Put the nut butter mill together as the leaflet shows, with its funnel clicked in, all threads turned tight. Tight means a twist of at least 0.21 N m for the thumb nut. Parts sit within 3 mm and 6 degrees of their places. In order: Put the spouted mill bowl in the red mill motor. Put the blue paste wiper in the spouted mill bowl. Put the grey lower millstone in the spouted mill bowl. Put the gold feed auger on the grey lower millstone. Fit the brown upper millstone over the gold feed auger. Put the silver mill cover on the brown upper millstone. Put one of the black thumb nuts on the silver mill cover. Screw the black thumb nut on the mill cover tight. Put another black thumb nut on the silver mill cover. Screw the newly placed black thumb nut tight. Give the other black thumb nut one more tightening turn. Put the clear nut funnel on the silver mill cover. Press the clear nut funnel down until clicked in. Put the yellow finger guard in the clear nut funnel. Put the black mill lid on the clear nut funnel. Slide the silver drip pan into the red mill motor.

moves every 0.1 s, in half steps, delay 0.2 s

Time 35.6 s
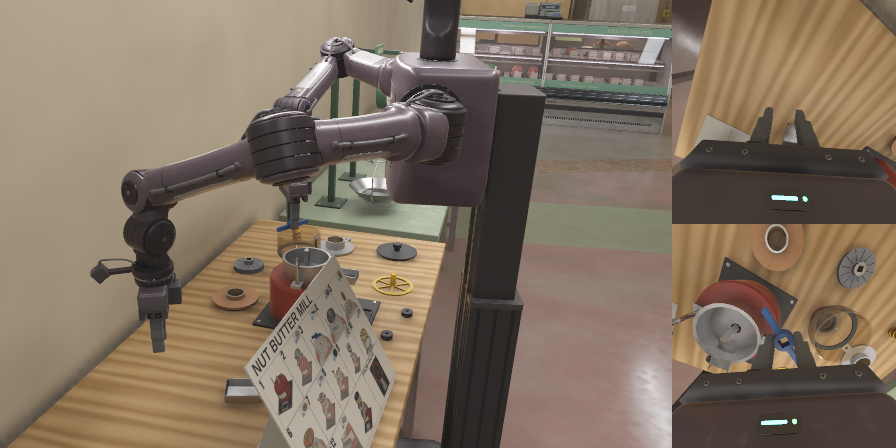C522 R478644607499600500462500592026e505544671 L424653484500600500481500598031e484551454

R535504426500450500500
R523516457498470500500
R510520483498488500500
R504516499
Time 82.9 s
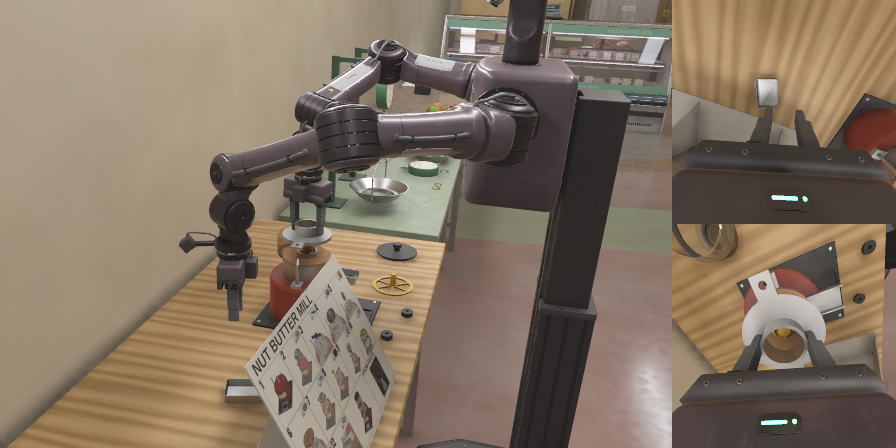C522 R487638586500600499586499449059e535542638 L454653513500600500501500600031e507551471

R504522503
R504522503
R503516501501500502500
R503508501
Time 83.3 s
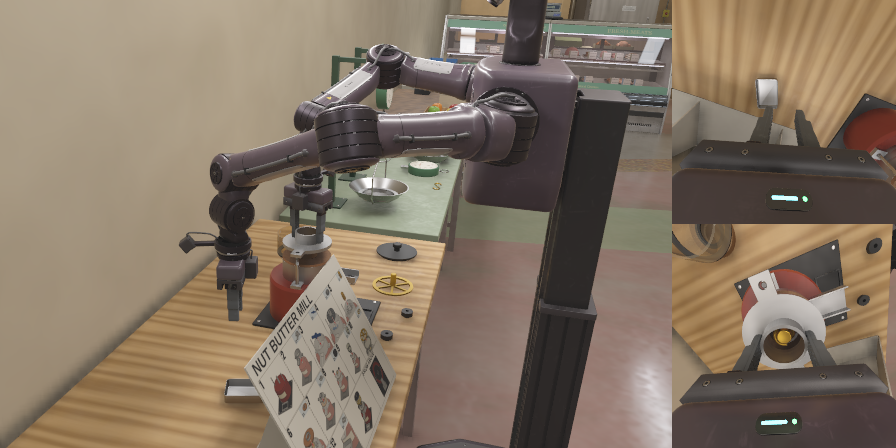C522 R487644587500600499586499449059e534545638 L454653513500600500501500600031e507551471

hold
hold
hold
R503504501
R503514501
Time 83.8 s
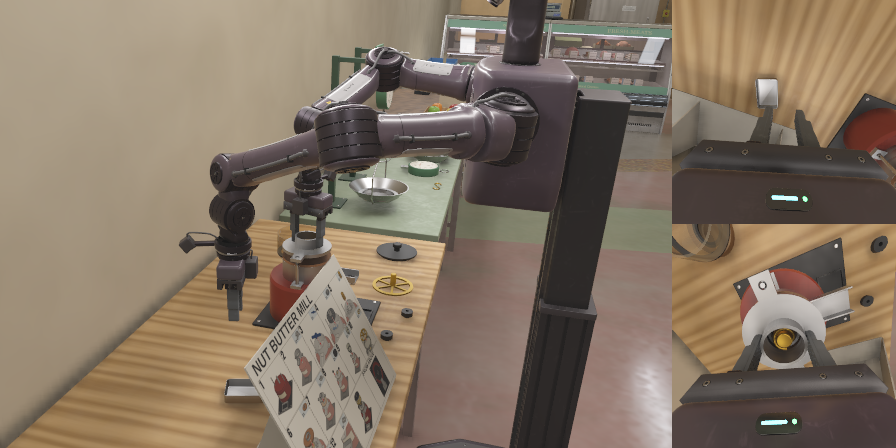C522 R487646587500600500586500449059e534547637 L454653513500600500501500600031e507551471

R504518503
R504516503
R503508501
hold
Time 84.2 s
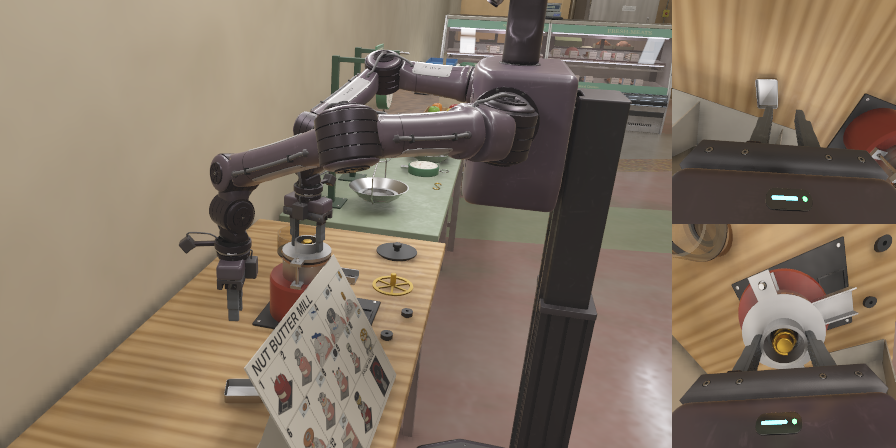C522 R487649587500600500586500449059e533548637 L454653513500600500501500600031e507551471

hold
R504498500500500500521
hold
hold
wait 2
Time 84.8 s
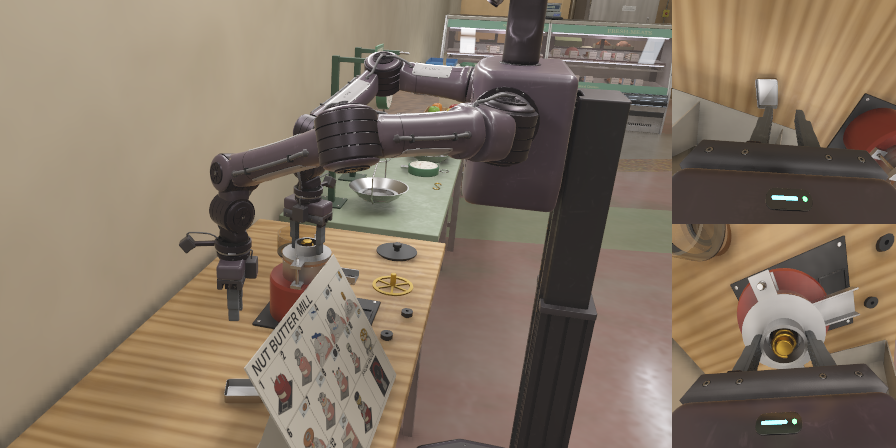C522 R487650587500600500586500449059e533549637 L454653513500600500501500600031e507551471

hold
hold
hold
R503464501500500500494
R507432501500494500500
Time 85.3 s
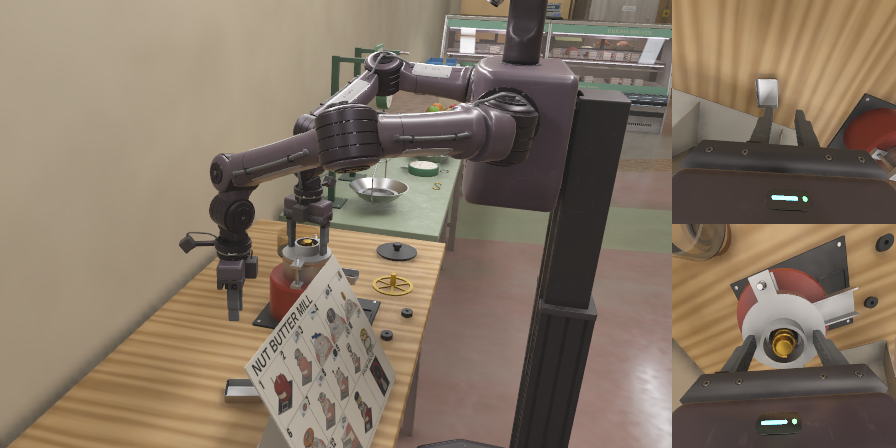C522 R487650587500600500586500449080e533549637 L454653513500600500501500600031e507551471

R528440502500470500500e510456513
R551468500500446500500e512462516
R562488500500434500500e512470516
R564498501500428500500e511478515
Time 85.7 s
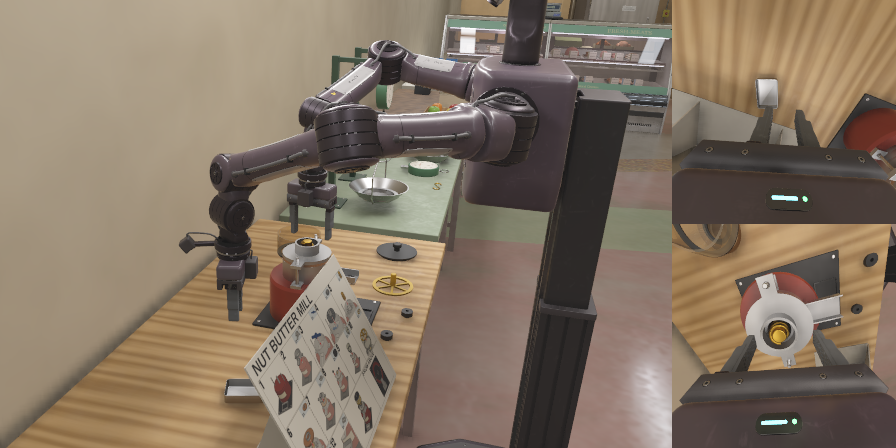C522 R491640587500600500593500463075e535543639 L454653513500600500501500600031e507551471

R564500499500426500500
R564502499500428500500
R564514499499428498500
R564528501500426500500
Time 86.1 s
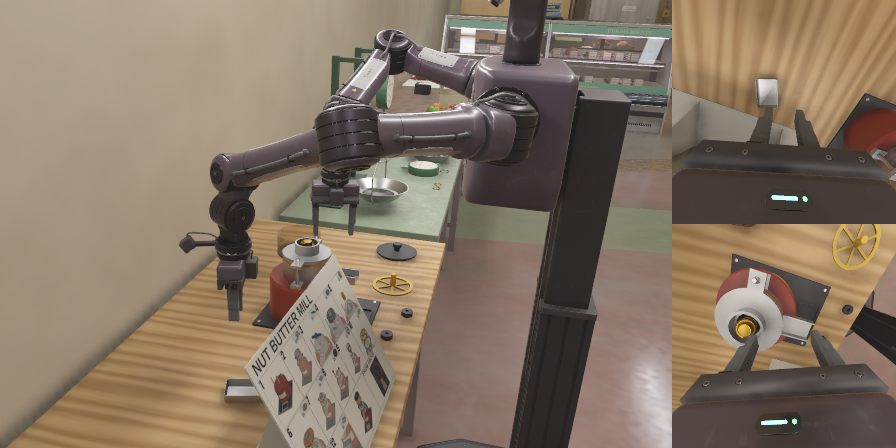C522 R503639586500600500599500511074e538537643 L454653513500600500501500600031e507551471

R566542500500426500500e497504499
R565552498500428500500e492508488
R565558498500428500500
R564558499500428500500
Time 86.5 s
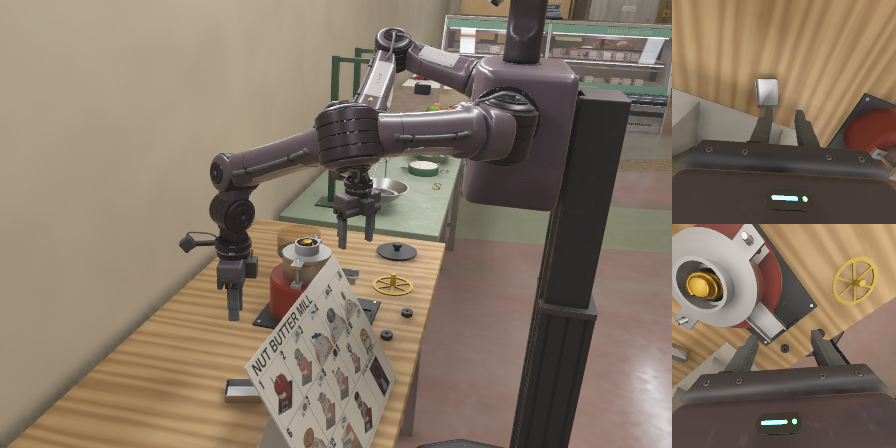C522 R518646586500600500574500568074e539536645 L454653513500600500501500600031e507551471

R564558499500426500500
R564562501500426500500e489552501
R566562500500426500500e494574511
R564564499498428501500e496574506
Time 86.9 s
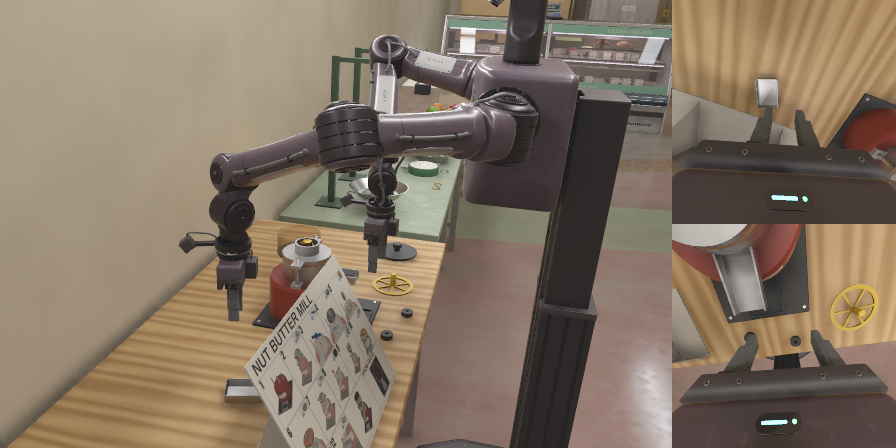C522 R532660585500600500526500597074e536540641 L454653513500600500501500600031e507551471

R564566499498428501500e504582509
R561564498500430500500e510588511
R548560499500446500500e518584514
R531554501500464500500e521572517
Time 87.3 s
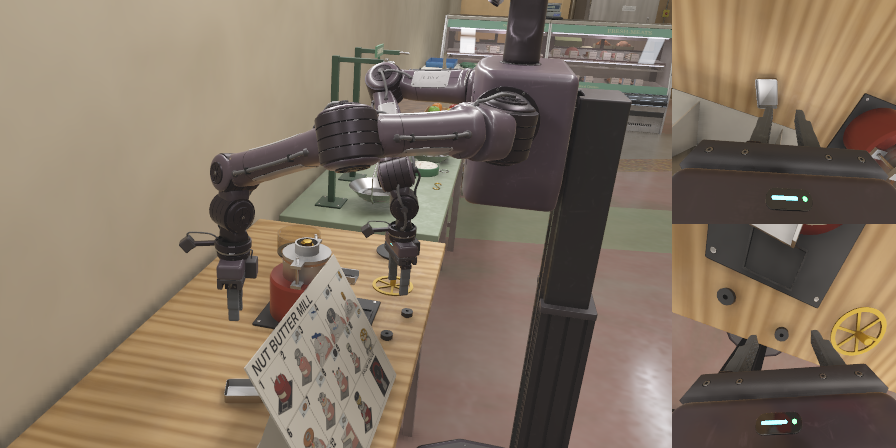C522 R546675585500600500471500596074e535557643 L454653513500600500501500600031e507551471

R516532501500482500500e514542511
hold
hold
hold
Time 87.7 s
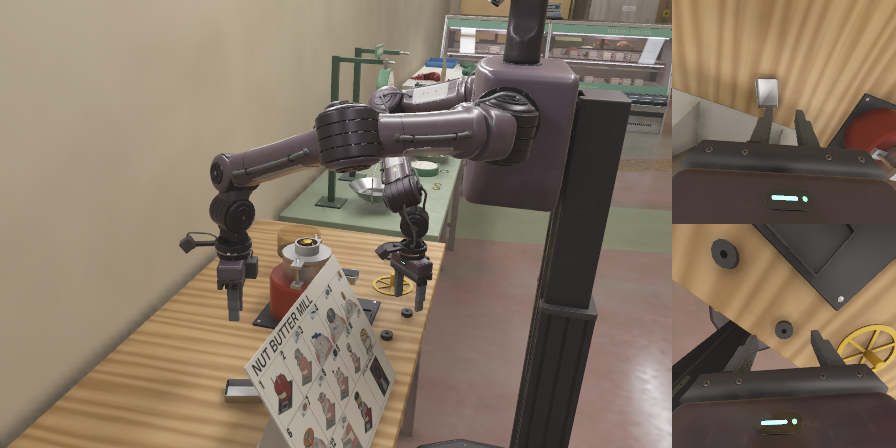C522 R552684585501600500450500586074e539572645 L454653513500600500501500600031e507551471

R503518501498500501474e510518506
R503538501e519538511
R504540503e518540505
R503530501501500502500e515532504
R502516499e511520504
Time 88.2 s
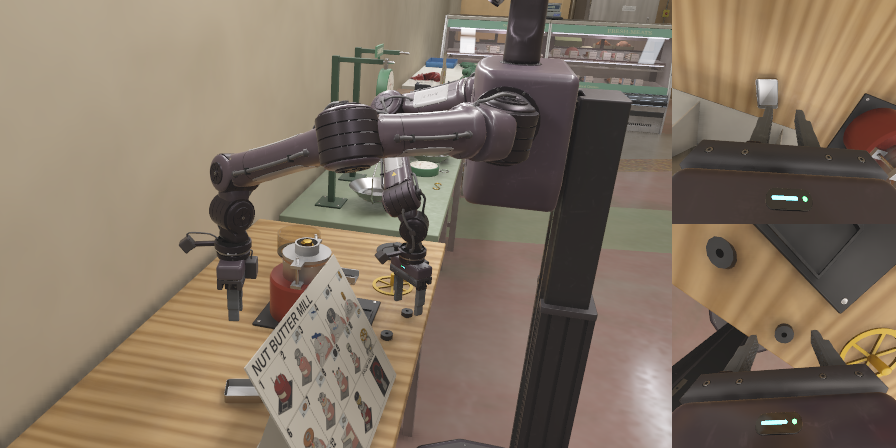C522 R551688584500600500450501586074e541576646 L454653513500600500501500600031e507551471

hold
hold
hold
hold
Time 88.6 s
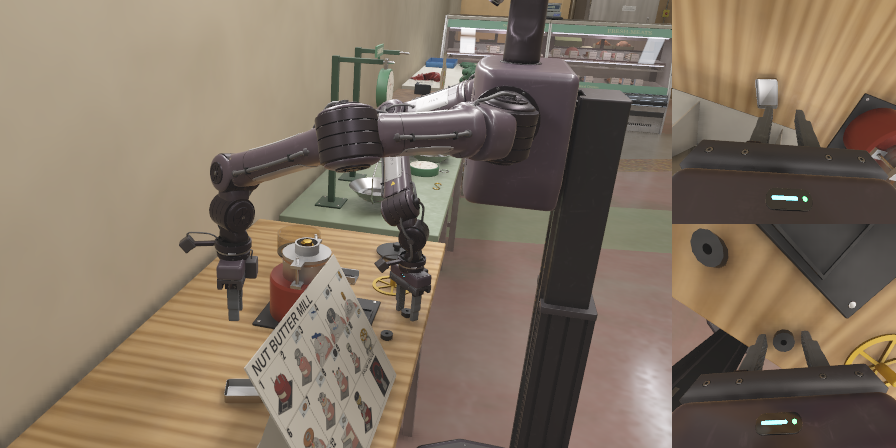C522 R551692585500600500450500586048e543581647 L454653513500600500501500600031e507551471

hold
R503500501500500500460
R503500501500500500460
R503498501500500500460
hold
R503498501500500500461
R503500501
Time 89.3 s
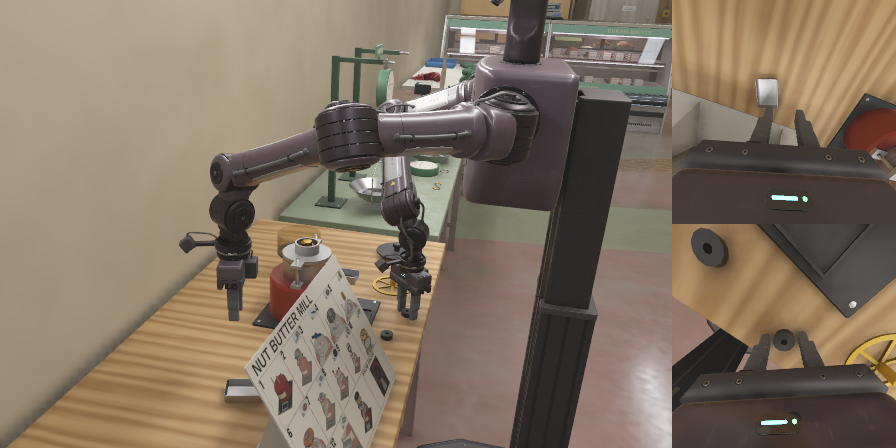C522 R551692585500600500450500586032e543581647 L454653513500600500501500600031e507551471

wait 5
R497468504500496500500
R489436505500492500500
R464422513500478500500
R441418521500462500500
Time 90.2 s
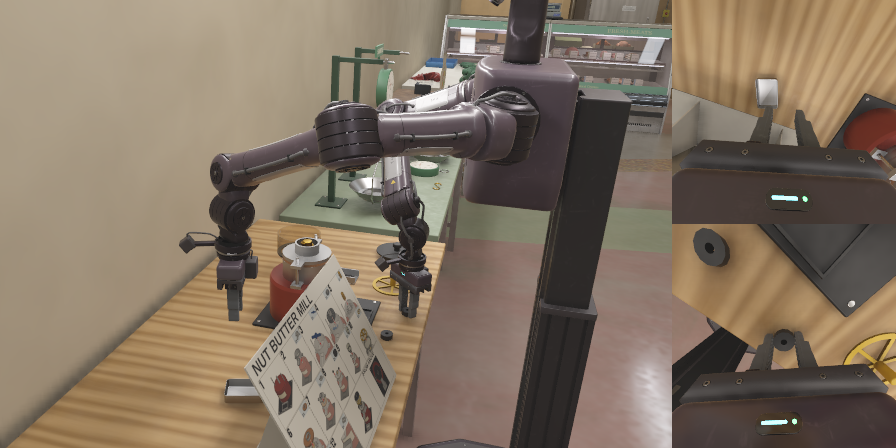C522 R551690585500600500449500586029e543579647 L454653513500600500501500600031e507551471

R426418526500454500500
R421422530500450500500
R421424528500448500500
R419424529500448500500
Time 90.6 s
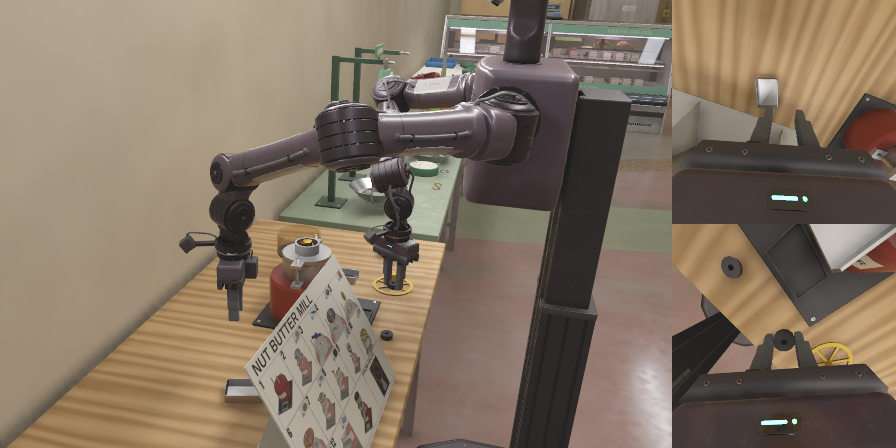C522 R539672589500600500429500570029e541564652 L454653513500600500501500600031e507551471

R419424529500448500500
R419426529500448500500e505434497
R415430531500446500500
R411438531500442500500
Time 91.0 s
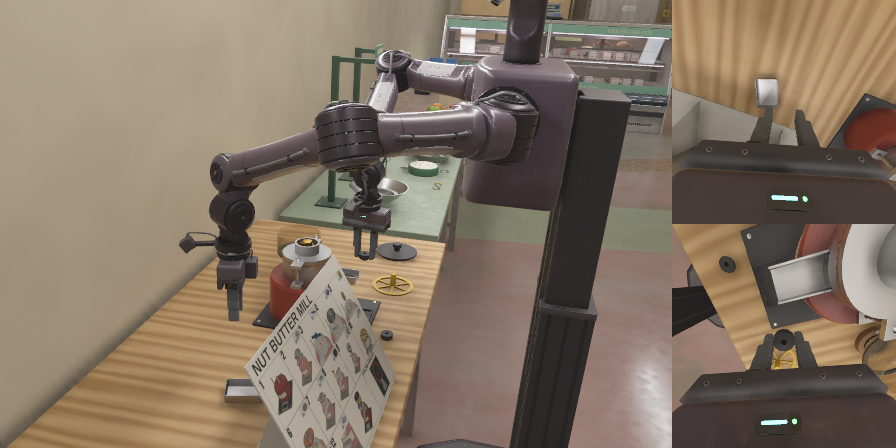C522 R521655595500600500407500537029e543548655 L454653513500600500501500600031e507551471

R409448532500440500500
R415464531500444500500
R440490524501462502500
R472512511501480502500
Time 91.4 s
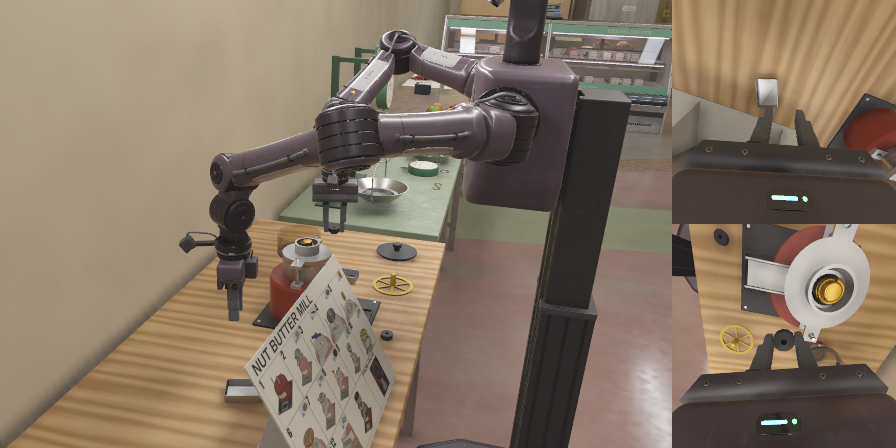C522 R501642602501600500400501494029e543537652 L454653513500600500501500600031e507551471

R494518505
R502516504
hold
R504502500
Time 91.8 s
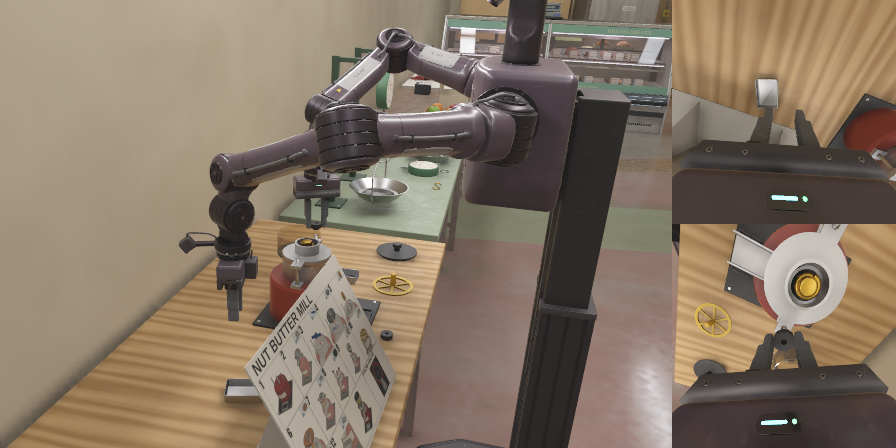C522 R492642605501600500403501475029e541536649 L454653513500600500501500600031e507551471

hold
R503500501
R503500501
R503506501498498501500
R503512501
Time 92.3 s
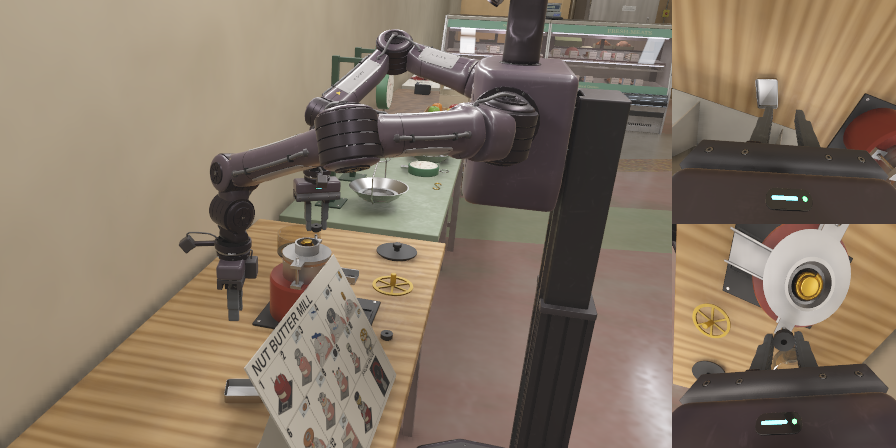C522 R492644605500600500403500476029e540537648 L454653513500600500501500600031e507551471

R503514501
R503514501
hold
hold
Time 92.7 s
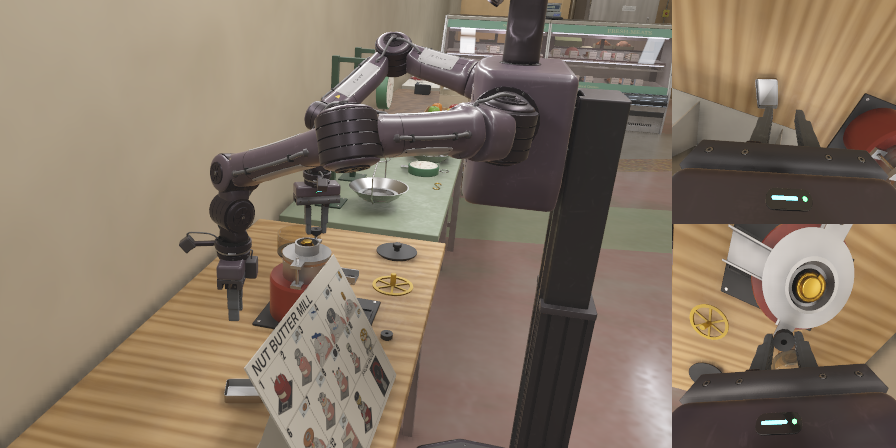C522 R492646604500600499403500475029e540538648 L454653513500600500501500600031e507551471

hold
R503506501
R503514501500508500500
R504510503500550500500
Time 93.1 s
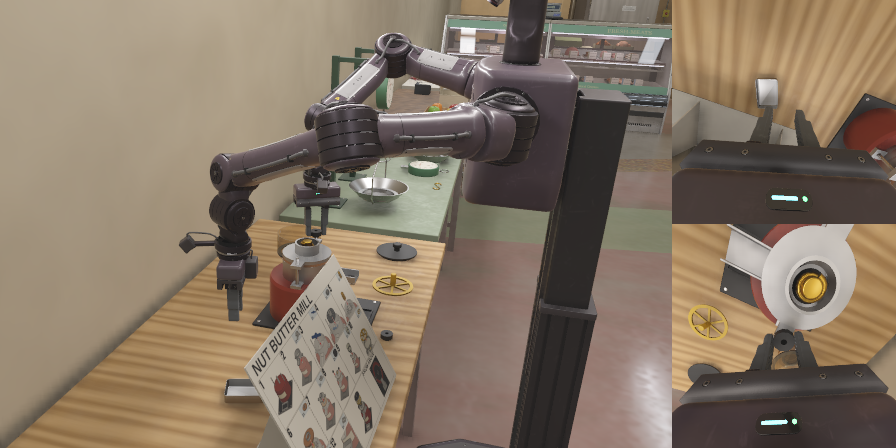C522 R492647604500600499403500475029e540539648 L454653513500600500501500600031e507551471

R503502501500592500500
R503502501500612500500
R503502501498616501500
R503502501500616500500e501530506
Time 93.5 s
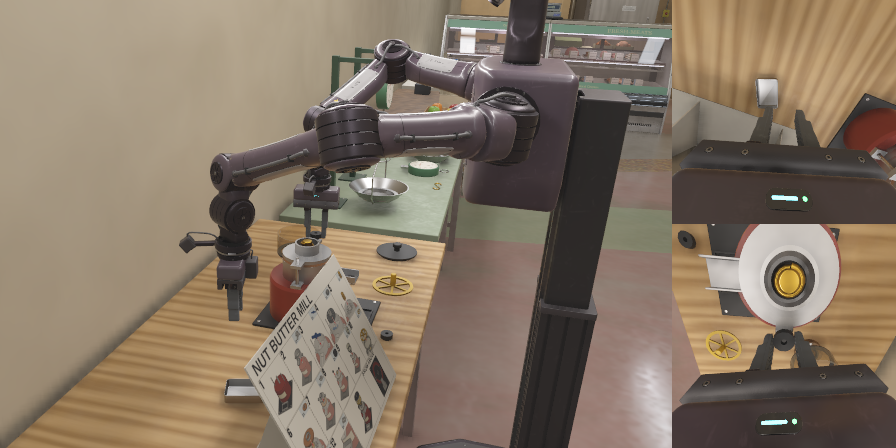C522 R492649604500600500402500521029e540543650 L454653513500600500501500600031e507551471

R503502501500616500500
R503502501500616500500
R503502501500616500500e499524503
R503502501501616502500e497508499
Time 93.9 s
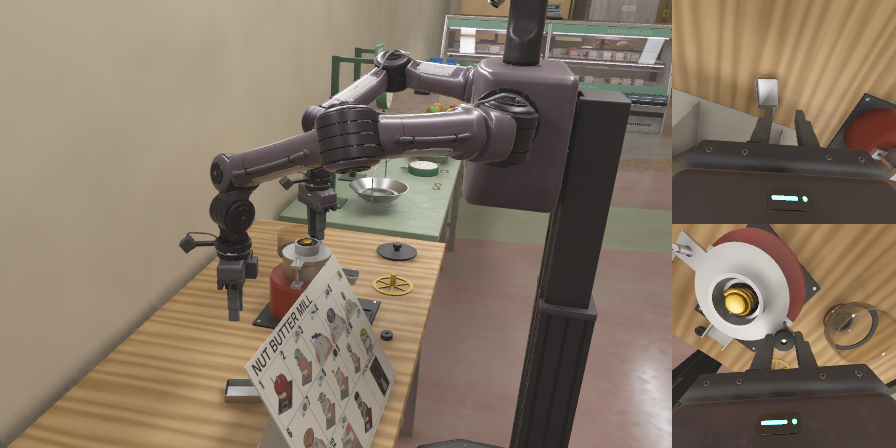C522 R492649604500600500444500583029e541549652 L454653513500600500501500600031e507552471

R503502501500616500500e495498494 Le497502508
R503502501500616500500e497506495
R503502501500616500500
R503502501500614500500e495504494 Le496500506
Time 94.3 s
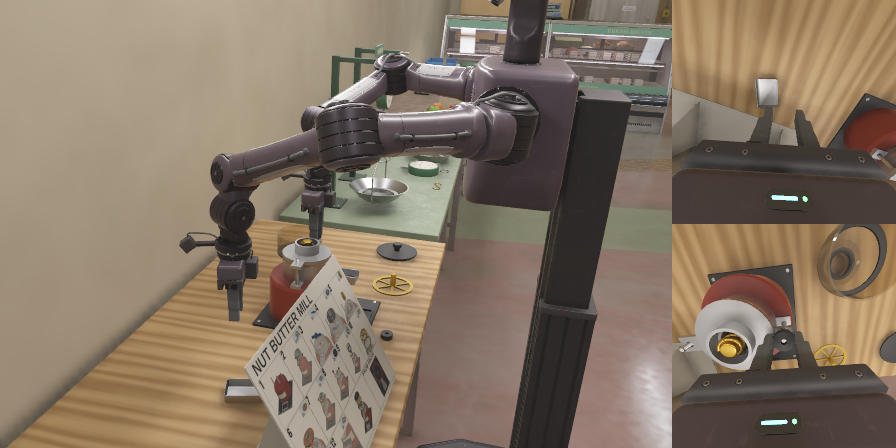C522 R492649604500600500529500596029e541551653 L454653513500600500501500600031e507551471

R503504501500614500500e492486488 Le497500508
R503504501500616500500e494496492 Le497502508
R503504501500616500500e497504493 Le496502506
R503504501500614500500e495502494 Le497500508
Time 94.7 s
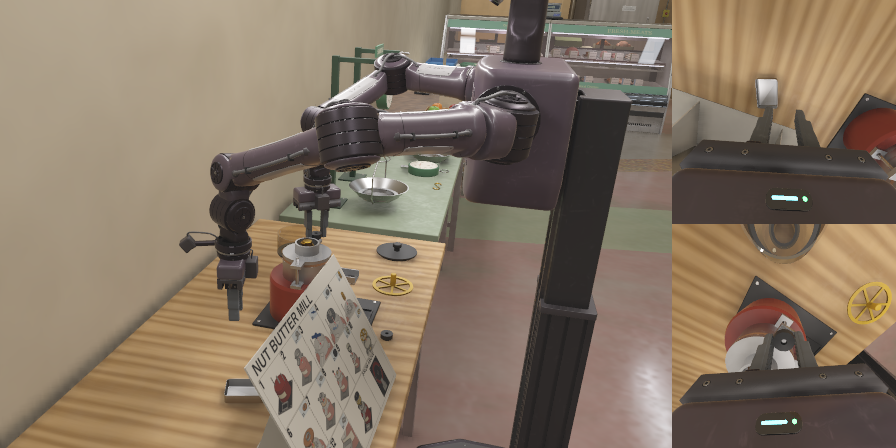C522 R492649604500600500596500529029e541551653 L455653513500600500501500600031e507551471

R503504501500614500500e497506495
R503504501500616500500e496506497
R503504501500616500500
R503504501500614500500e496502497
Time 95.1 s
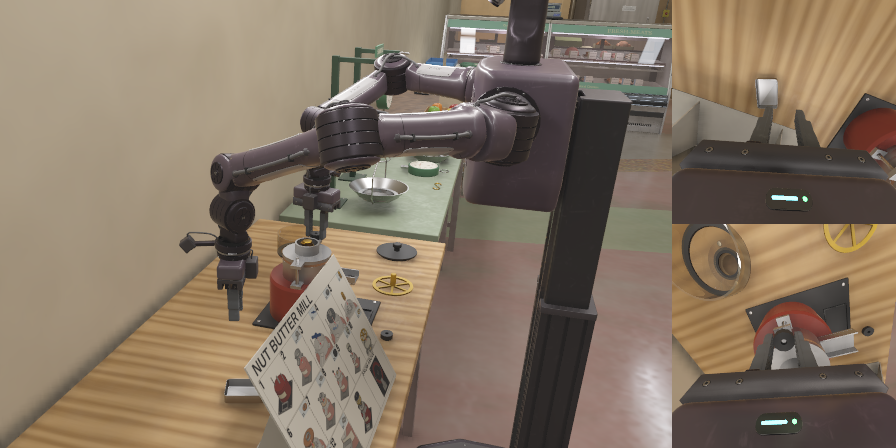C522 R492649604500600501583500445029e541551652 L454653513500600500501500600031e507551471

R503504501500614500500e496498495
R503504501500616500500
R503504501500608500500e501524502
R503504501500566500500
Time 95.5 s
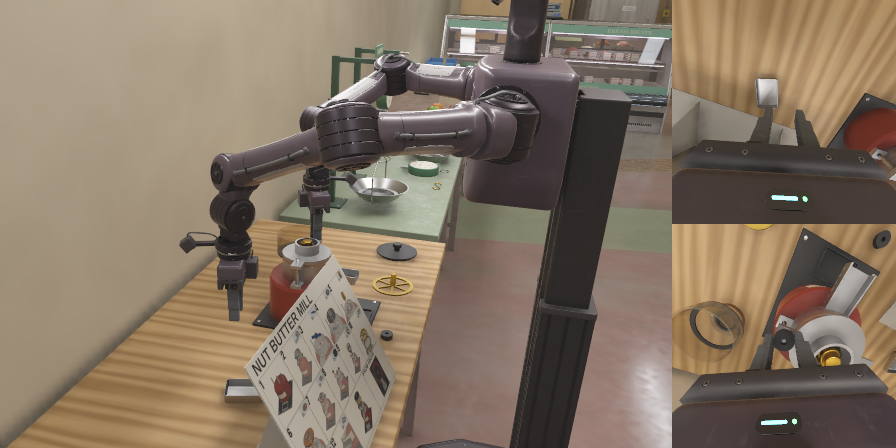C522 R492649604500600500511500401029e540552652 L454653513500600500501500600031e507551471

R503502501500524500500
hold
hold
R503504501500498500510
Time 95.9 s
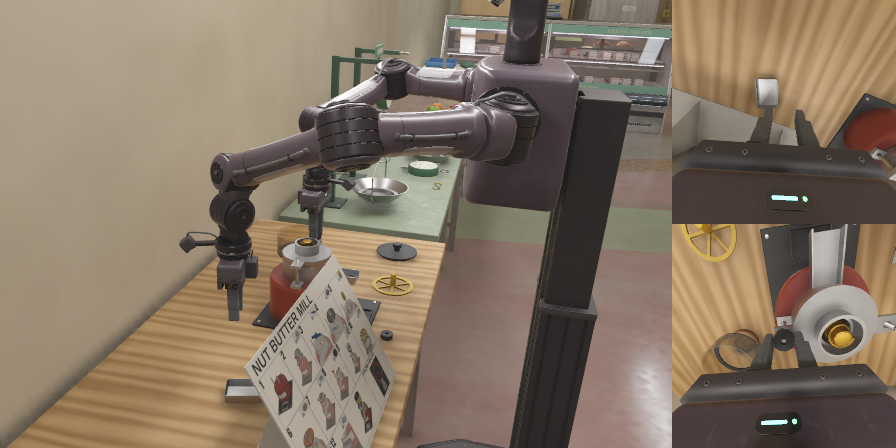C522 R492649604501600500470500405029e541555653 L454653513500600500501500600031e507551471

hold
hold
R503502501
R504498500500492500500
R505496502500452500500
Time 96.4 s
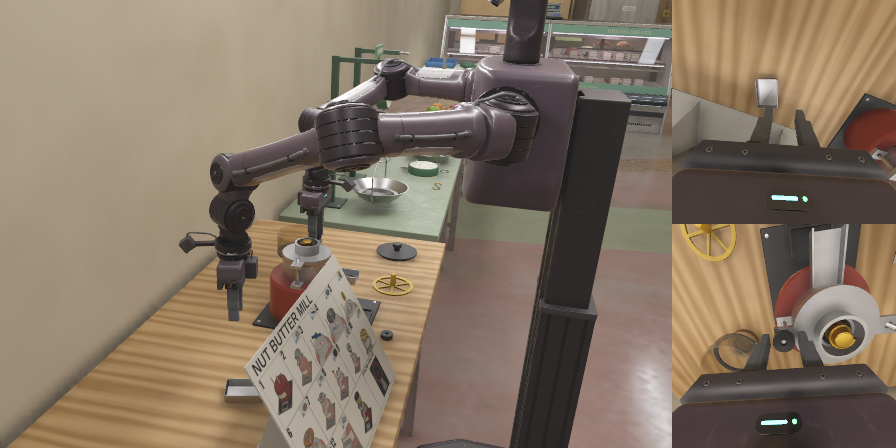C522 R492650604501600500470500405039e541555653 L454653513500600500501500600031e507551471

R505496502500408500500
R503498501498390501500e493474486
R501500502500386500500
R501498502500386500500
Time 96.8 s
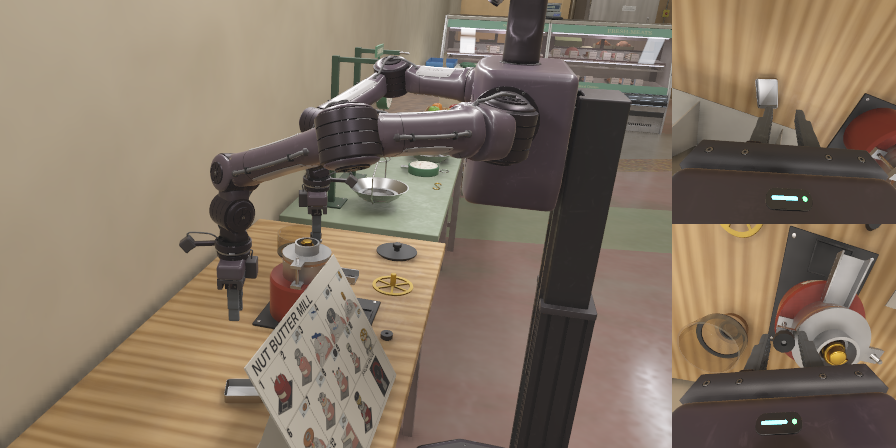C522 R492649604501600500516500401039e541553653 L454653513500600500501500600031e507551471

R503496501500386500500e493472486
R503498501500386500500
R503498501498386501500e494470483
R503500501498386501500
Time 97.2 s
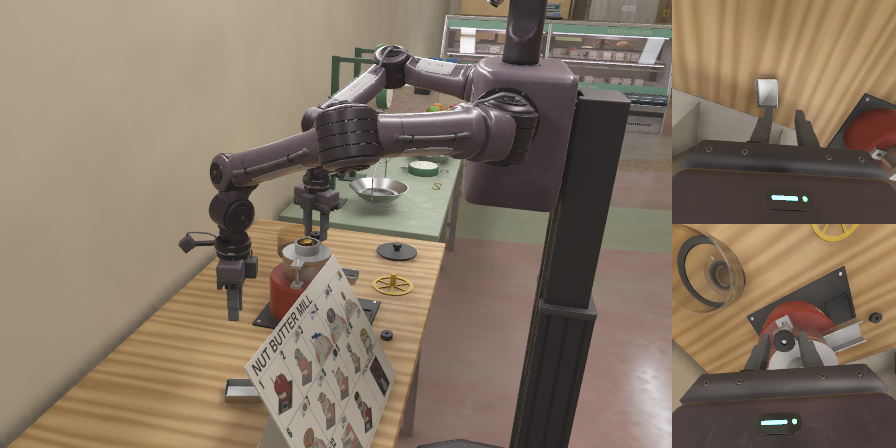C522 R492649604501600501586500449039e540547650 L454653513500600500501500600031e507551471

R503498501500388500500
R504498503500388500500
R503498501500386500500e498488490
R503498501500386500500e498500496
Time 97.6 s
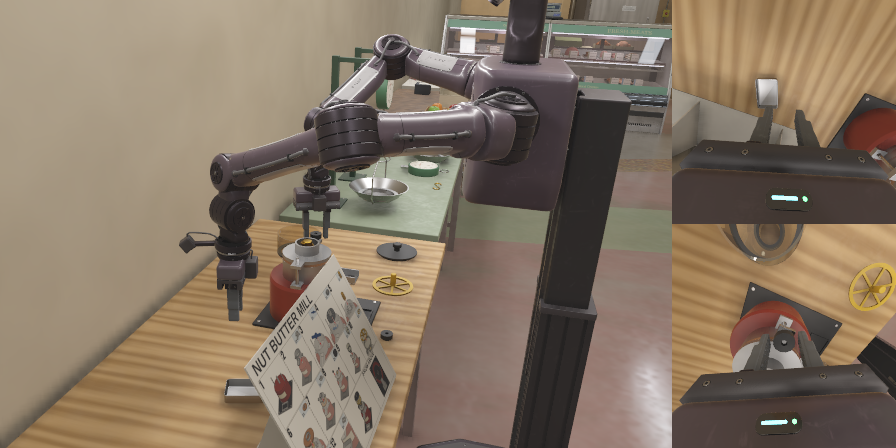C522 R492649604500600501595500532039e539540647 L454653513500600500501500600031e507551471

R503498501498386501500e498508501
R504498503498386501500e501500502
R504500503500386500500e498502496
R503500501500386500500e497502495
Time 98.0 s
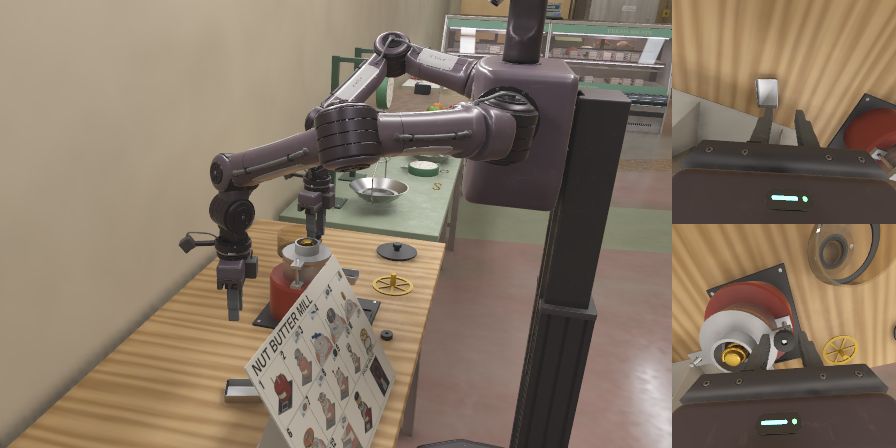C522 R492649604500600500536500593039e539538647 L454653513500600500501500600031e507551471

R502498499500388500500e497498495
R503498501500388500500e497506499
R503498501500386500500e498508501
R503498501498386501500e498500496
